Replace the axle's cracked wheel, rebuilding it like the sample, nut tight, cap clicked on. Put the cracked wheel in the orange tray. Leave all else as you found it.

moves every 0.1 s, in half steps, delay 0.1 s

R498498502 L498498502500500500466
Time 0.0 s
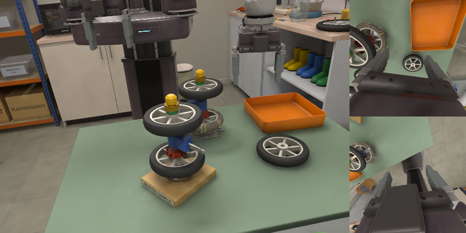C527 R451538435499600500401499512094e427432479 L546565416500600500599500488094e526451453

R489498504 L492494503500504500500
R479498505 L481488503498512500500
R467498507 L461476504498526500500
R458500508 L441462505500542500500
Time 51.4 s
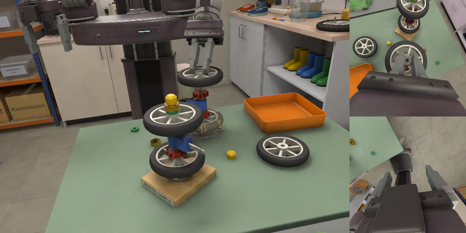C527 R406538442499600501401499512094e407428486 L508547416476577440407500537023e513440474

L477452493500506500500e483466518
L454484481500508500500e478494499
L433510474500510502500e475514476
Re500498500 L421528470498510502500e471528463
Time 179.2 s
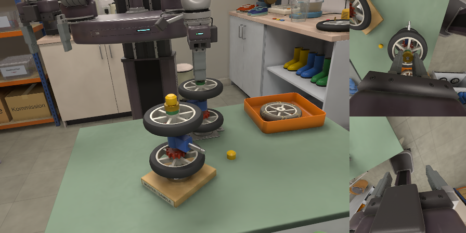C527 R406538441500600501401499512094e407428486 L509559418500600500518500598028e506439449

L502500502500606500500
L502500500500606500500
L500500500500606500500
L500500500500608500500
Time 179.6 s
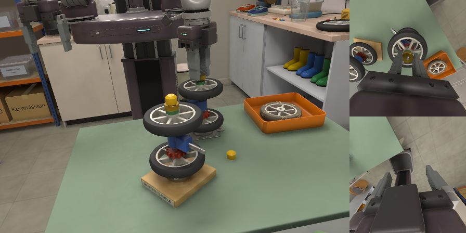C527 R406538442500600501401499512094e407428486 L510559418500600500583500556028e506439449

L500500500500608500500
L500500500498606500500
L500500500498606500500
L500500500500606500500
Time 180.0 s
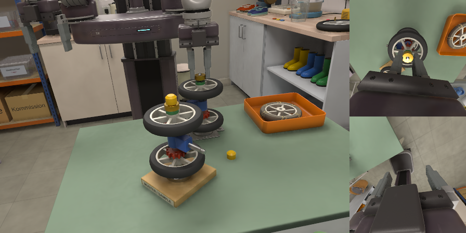C527 R406538442499600501401499512094e407428486 L510559418500600500598500479028e507439450

L500500500500608500500
L500500500498608500500
L498500500498606500500
L498500500500606500500
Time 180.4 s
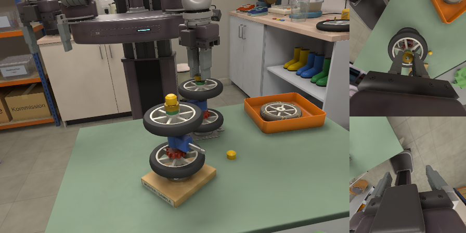C527 R406538441499600501401499512094e407428486 L510559418500600500551500414028e507439450

L498500500500606500500
L498500502498606500500
L498500502498604500500
L498500502500606500500
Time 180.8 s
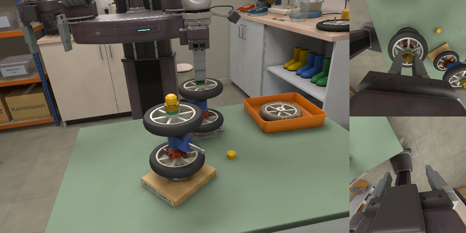C527 R406538441499600501401499512094e407428486 L510559418500600501474500403028e507439450

L498500502500608500500
L498500502498606500500
L498500502498598500500
L498500502500562500500
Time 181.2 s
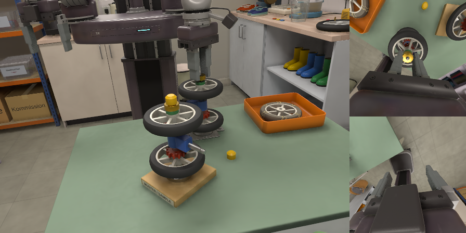C527 R406538441499600501401499512094e407428486 L510559418500600500413500450028e506439450

hold
hold
L499500504500500500500
L499500504500492500510
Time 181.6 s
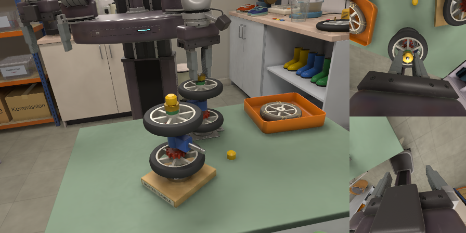C527 R406538441499600501401499512094e407428486 L510559418500600500409500459028e506439450

L499500504500456500508
L500496500500416500500
L500496500500396500500
L500498502498394500500
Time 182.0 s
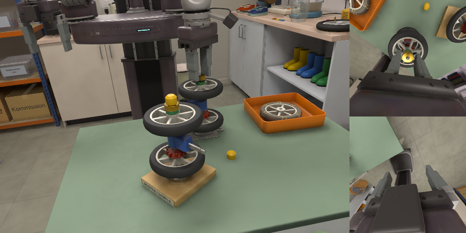C527 R406538441499600501401499512094e407428486 L510559418500600501442501418036e506439450

L500498502498396500500
L498498502500396500500
L500498502500394502500
L500498502500394502500
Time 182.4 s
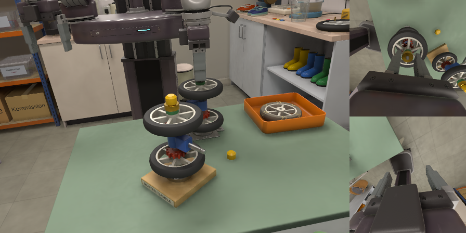C527 R406538441500600501401499512094e407428486 L510559418500600500518500402036e506439450

L500498502500394500500
L500498502500394500500
L500498502500396500500
L500498502500396500500
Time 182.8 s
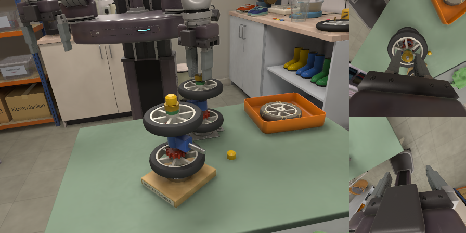C527 R406538441499600501401499512094e407428486 L510559418500600500583500444036e506439450

L500500502500396502500
L500500502500394502500
L500498502500394500500
L500496502500396500500
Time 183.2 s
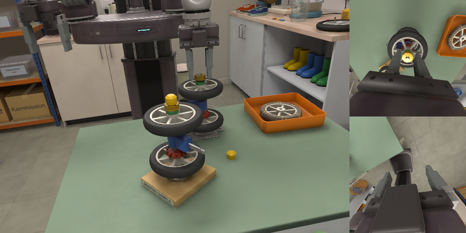C527 R406538441499600501401499512094e407428486 L510559418500600500598500520036e506440450

L498498502500394500500
L500498502500396500500
L500498502500396500500
L500498502500396500500
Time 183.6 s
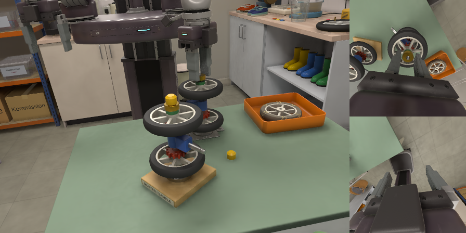C527 R406538441500600501401499512094e407428486 L510559418500600500554500584036e506440450

L499500504500394500500
L499500504498396500500
L500498502498396500500
L500498502500396502500
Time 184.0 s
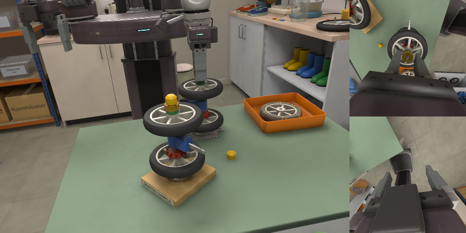C527 R406538441499600501401499512094e407428486 L510559418500600500477500597036e506440451

L500498500500396502500
L500498500500396500500
L500498502500394500500
L497498504500400500500
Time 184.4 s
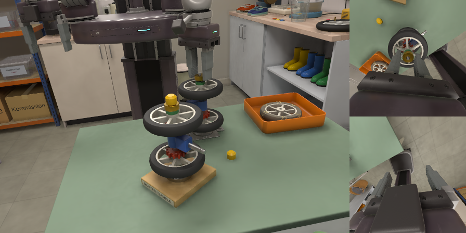C527 R406538441499600501401499512094e407428486 L510559418500600500415500552036e506440451

L499498504500438500500
L500498502
hold
hold
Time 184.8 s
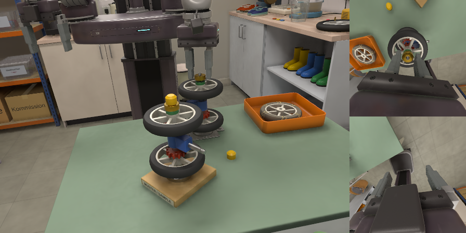C527 R406538441499600501401499512094e407428486 L510559418500600500404500527036e506440451

L500498502500544498474
L500498502498588498500
Re500502500 L500498502498604500500e501496494
L500498502500604500500
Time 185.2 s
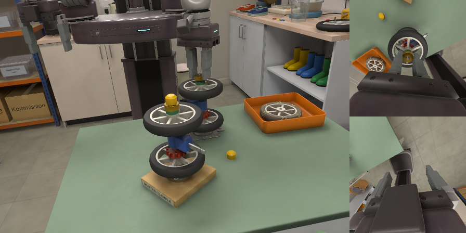C527 R406538442499600501401499512094e407428486 L510559418500600500430500572029e506439450

L500498502500604500500
L500498502500606500500
L500498502500606500500
L500498502500604500500
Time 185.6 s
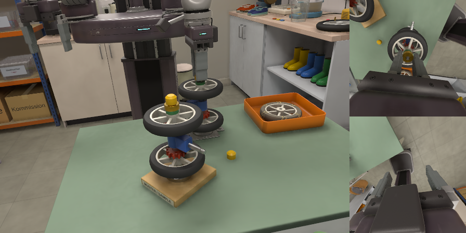C527 R406538441499600501401499512094e407428486 L510559418500600500512500599029e506439450

L500498502500604498500
L500498502500606498500
L500498502500606500500
L500498502500606500500
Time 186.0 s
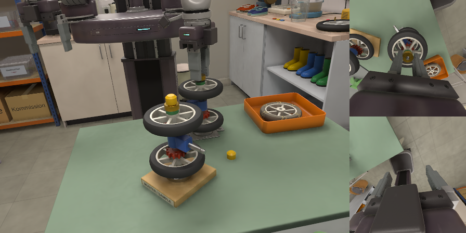C527 R406538441499600501401499512094e407428486 L510559418500600500573500568029e506439450

L500498502500604500500
L500498502500606500500
L500498502500606498500
L500498502500604500500
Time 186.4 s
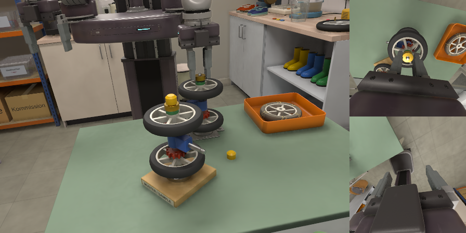C527 R406538441499600501401499512094e407428486 L510559418500600500600500495029e506440450

L500498502500604500500
L500498502498606498500
L500498502498604500500
L500498502500604500500
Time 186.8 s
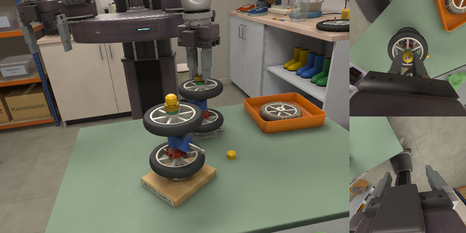C527 R406538441499600501401499512094e407428486 L510559418499600500566501425029e507440450

L500498502500606498500
L500498502498604498500
L500498502498606500500
L500498502500606500500
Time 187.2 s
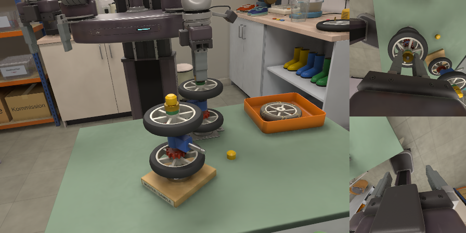C527 R406538441499600501401499512094e407428486 L510559418500600500492500400029e506440450

L500498502500604500500
L500498502498604500500
L500498502498604500500
L500498502500598500500
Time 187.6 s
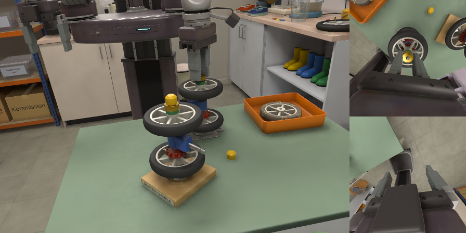C527 R406538441500600501401499512094e407428486 L510559418500600500423500436029e506440450

L500498502500560500500
L500498502500522500500
hold
hold
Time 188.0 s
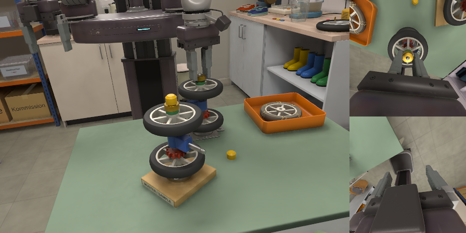C527 R406538441500600501401499512094e407428486 L510559418500600500409500459029e506440450

L500498502500456500510
L500498502500410500507
L500498502500394500500
L500498502500396500500
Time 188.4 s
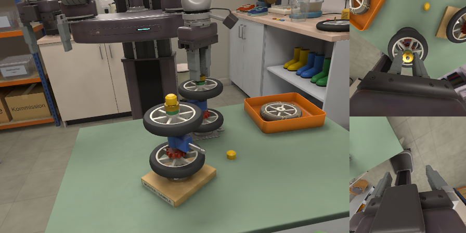C527 R406538441500600501401499512094e407428486 L510559418500600500442500419029e506440450

L500498502500394500500
L500498502500394500500
L500498502500396500500
L500498502500396500500
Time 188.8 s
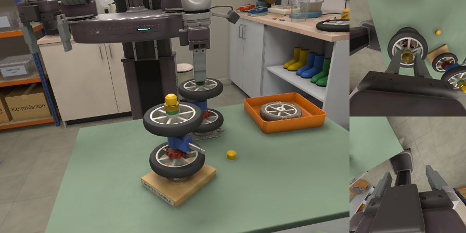C527 R406538441499600501401499512094e407428486 L510559418500600500518500402036e506440451

L500498502500394500500
L500498502500396500500
L500498502498396500500
L498498502498396500500
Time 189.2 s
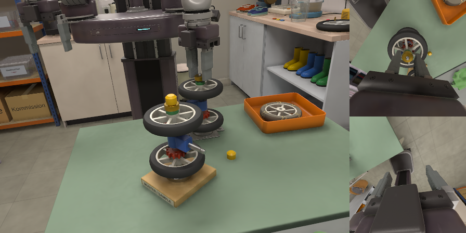C527 R406538441499600501401499512094e407428486 L510559418500600500583500444036e506440451

L498498502500396500500
L500498502500394502500
L500500502500396502500
L500500502500394500500
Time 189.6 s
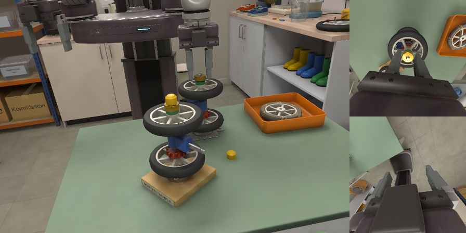C527 R406538441500600501401499512094e407428486 L510559418500600500598500520036e506440451

L500498502500394500500
L500498502500396500500
L500498502500396500500
L500498502500396500500
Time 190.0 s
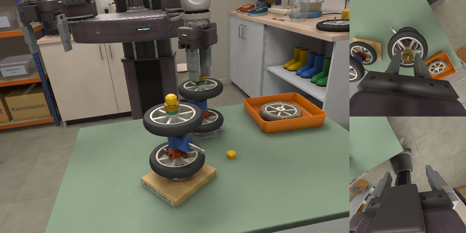C527 R406538441500600501401499512094e407428486 L510560418500600500554500584036e506440451

L500498502500394502500
L500498502498394502500
L500498502498396500500
L499498504500396500500
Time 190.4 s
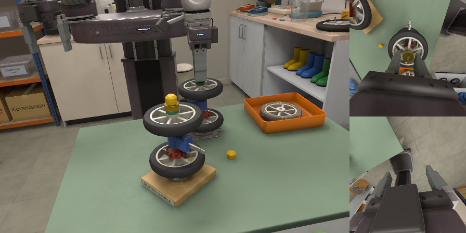C527 R406538441499600501401499512094e407428486 L510559418500600500477500597036e506440451

L500498502500396500500
L500498502500394500500
L500498502500394500500
L500498502500404500500
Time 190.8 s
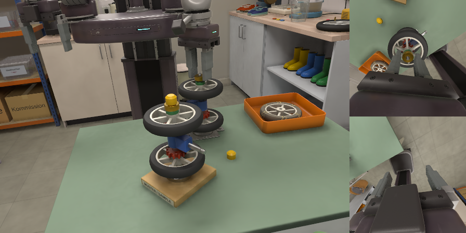C527 R406538441500600501401499512094e407428486 L510559418500600500414500551036e506440451

L500498502500440500500
L500498502500480500500
hold
hold
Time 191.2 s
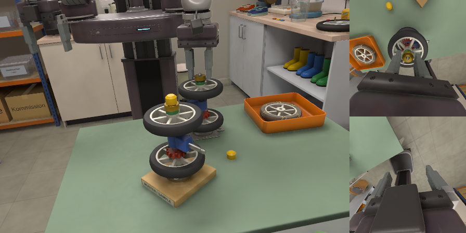C527 R406538441499600501401499512094e407428486 L510559418500600501404500526036e506440451

L500498502498544500474
L500498502498588500500
L500498502500606500500
Re500502500 L500498502500606500500e501498492
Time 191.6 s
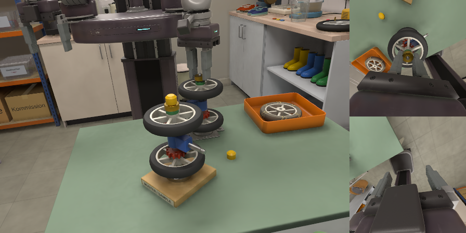C527 R406538441500600501401499512094e407428486 L510559418500600500430500572028e506440451

L500498502500604500500
L500498502500606500500
L500498502500606500500
L500498502500606498500
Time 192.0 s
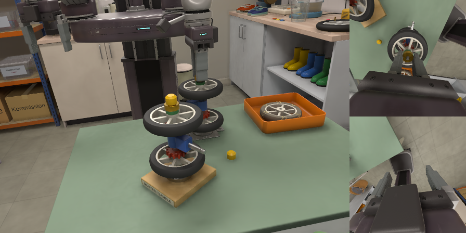C527 R406538441499600501401499512094e407428486 L510560418500600500503500600028e506440450

L500498502500604498500
L500498502500606500500
L500498502500606500500
L500498502500606500500
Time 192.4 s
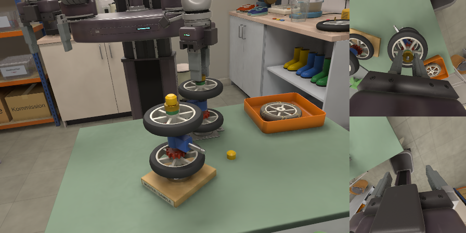C527 R406538441499600501401499512094e407428487 L510560418500600500574500568028e506440451

L500498502500604500500
L500498502500604500500
L500498502500606500500
L500498502500604498500
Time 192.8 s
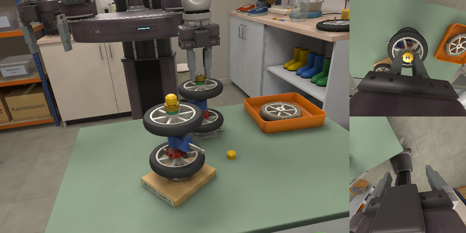C527 R406538441499600501401499512094e407428487 L510560418500600500600500495028e506440451

L500498502500604500500
L500498502500606500500
L500498502498604500500
L500498502498604500500
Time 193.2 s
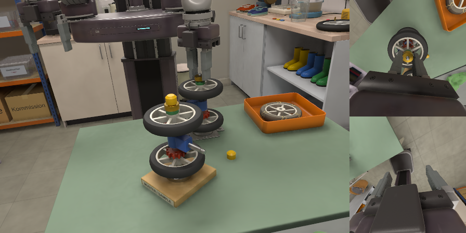C527 R406538441499600501401499512094e407428487 L510560418499600500567501425028e507440451

L500498502500606498500
L500498502500606498500
L500498502498604500500
L500498502500606500500
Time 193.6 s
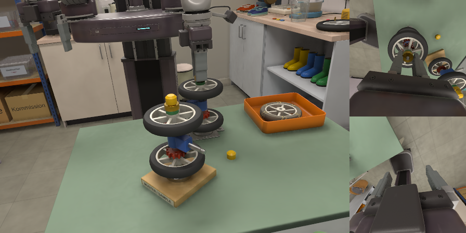C527 R406538441499600501401499512094e407428487 L510560418500600500492500400028e506440451

L500498502500604500500
L500498502498606500500
L500498502500606500500
L500498502500598500500
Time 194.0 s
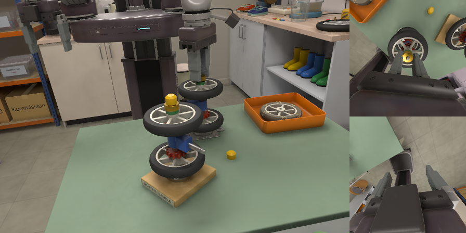C527 R406538441499600501401499512094e407428487 L510560418500600501423500436028e506440451

L500498502500562500500
hold
hold
hold
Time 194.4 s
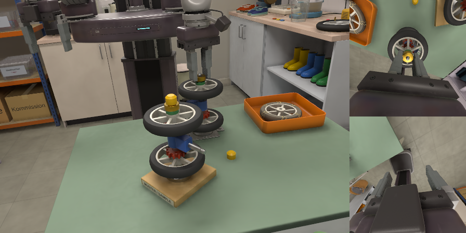C527 R406538441499600501401499512094e407428487 L510560418500600501409500459028e506440451

L500498502498456500510
L500498502498412500508
L500498502500396500500
L500498502500394500500
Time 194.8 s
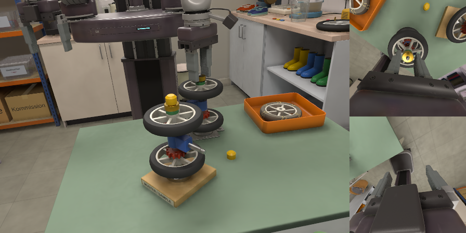C527 R406538441499600501401499512094e407428487 L510560418500600500442500419036e506440451

L500500502500396500500
L500498502500396500500
L500498502500394502500
L500498502500394502500
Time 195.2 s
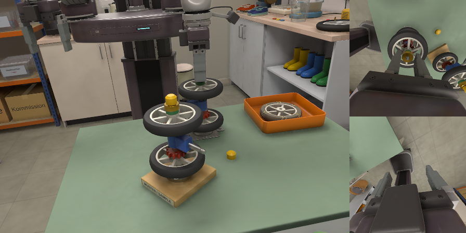C527 R406538441500600501401499512094e407428487 L510560418500600500518500402036e506440451

L500498502500394500500
L500498502500394500500
L500500502500396500500
L500500502500394500500
